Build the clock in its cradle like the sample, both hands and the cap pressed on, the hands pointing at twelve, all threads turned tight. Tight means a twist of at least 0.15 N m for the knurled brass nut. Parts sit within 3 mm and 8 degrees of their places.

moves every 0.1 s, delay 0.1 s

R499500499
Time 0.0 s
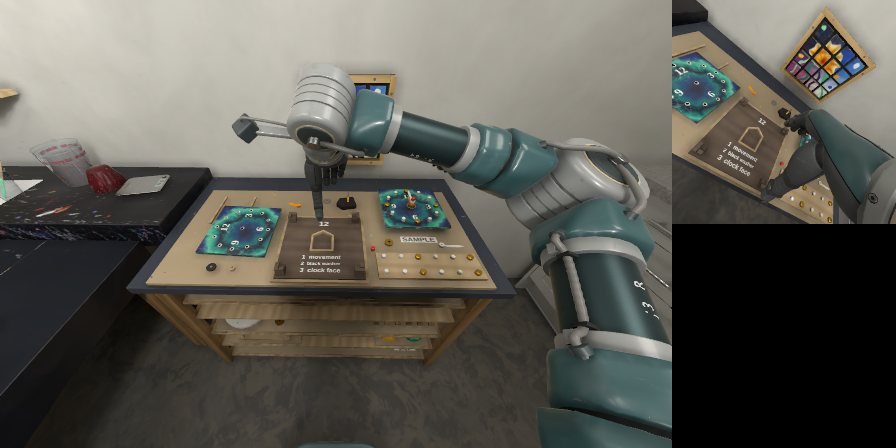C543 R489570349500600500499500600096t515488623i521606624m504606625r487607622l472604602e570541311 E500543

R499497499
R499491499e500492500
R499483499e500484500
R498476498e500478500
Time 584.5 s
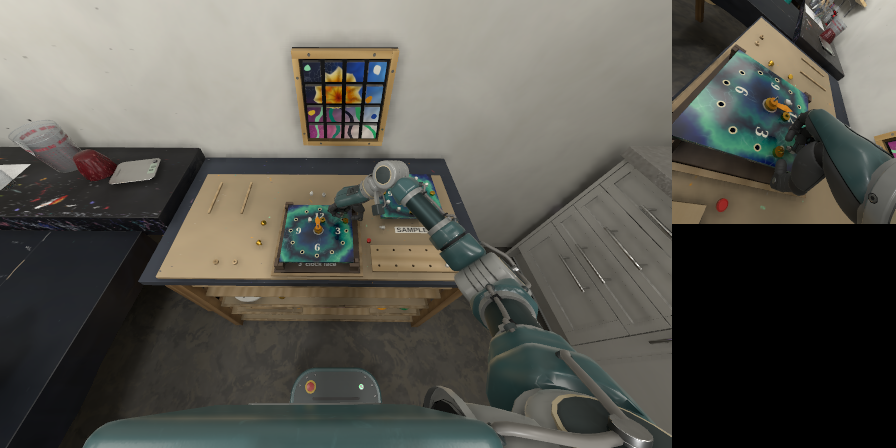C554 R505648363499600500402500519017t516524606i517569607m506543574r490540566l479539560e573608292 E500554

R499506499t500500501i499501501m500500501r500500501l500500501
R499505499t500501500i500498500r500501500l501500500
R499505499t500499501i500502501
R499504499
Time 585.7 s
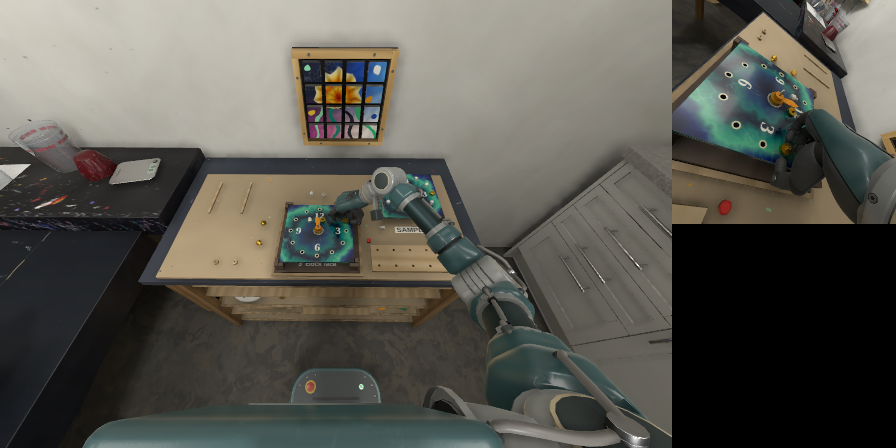C554 R505653363499600500402500519015t517526606i517568607m506543574r490541566l479539559e572610292 E500554

hold
Rt500499500
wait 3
R500500499
hold
R499500499
Rt500501500
hold
hold
R498500500t500505500i500496500
hold
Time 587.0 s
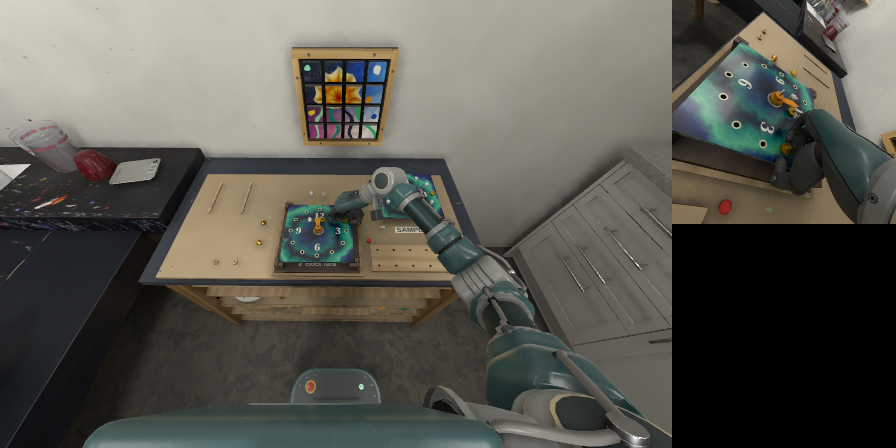C554 R505653363500600500402500519015t517525606i517568607m506543574r490541566l479539559e572610292 E500554

R498500500i500496500
Rt500502500i500496500
Ri500496500
Rt500502500i500496500
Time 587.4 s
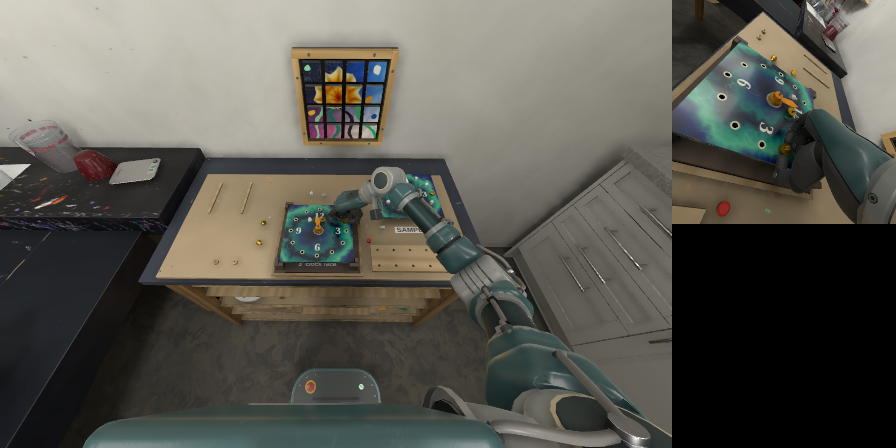C554 R504653363500600500402500519007t517530606i518563607m506543574r490541566l479539559e571610292 E500554

Rt500503500i500500501
Rt500500499i500499499
Rt501503498i501496498m500500498r500500498l500500498
Rt501505497i501493497m500500497r500500497
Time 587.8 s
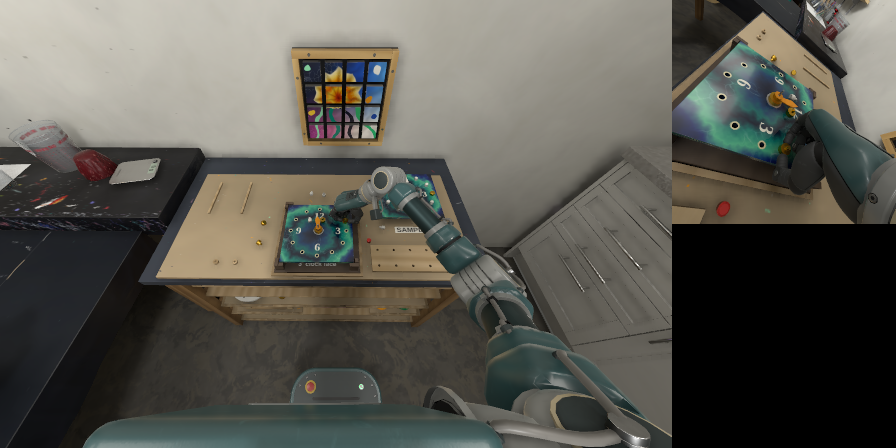C554 R504653363499600500402500519006t517531606i518562608m506543574r490541566l479539559e571610292 E500554

Rt501506498m500500497r500500497l500500497
Rt501507498i501493498m500500497r500500497
R499500499501500499500m500500497r500500497l501501498
Rm500500497r500500497l501501498
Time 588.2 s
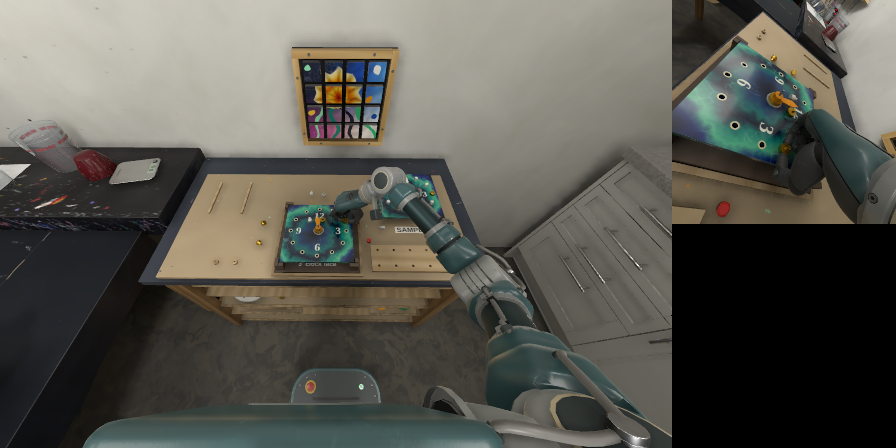C554 R504653363499600500402499519004t518532606i518560607m506543571r490540562l479539556e571610292 E500554

Ri501493497m500500497r500500497l500501498
hold
R499499499m500500497r500501497l500500498
R499497499
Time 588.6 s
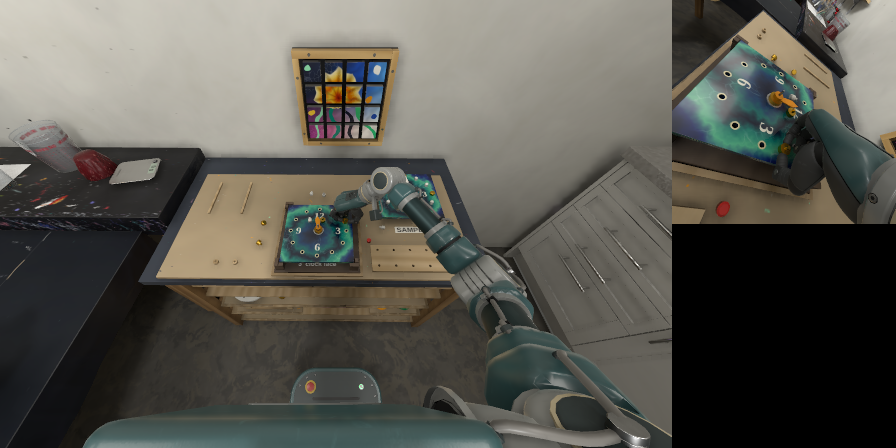C554 R504653363500600501402500519004t518532606i518560607m506543567r490540559l479541553e571610292 E500554

R499494499
R499491499m500501498r499501499l500501499
R500488499
R500485499
